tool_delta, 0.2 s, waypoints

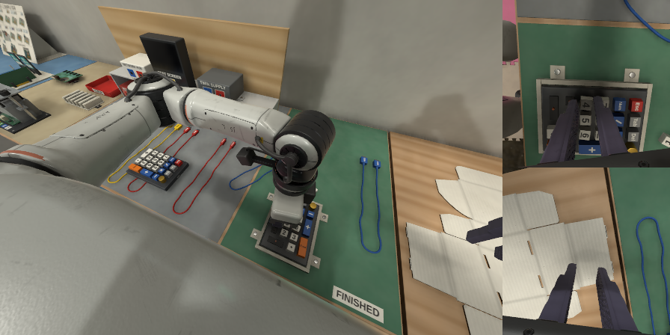R 443 331 79, 0 100 0, -71 0 70, 30. L 69 408 161, 0 100 0, 23 0 97, 22. Base. Head 25 52. Camera 459, 0 79 62, 100 0 0

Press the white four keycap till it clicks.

R500500500500500500501 L500500500500500500486 B500500500
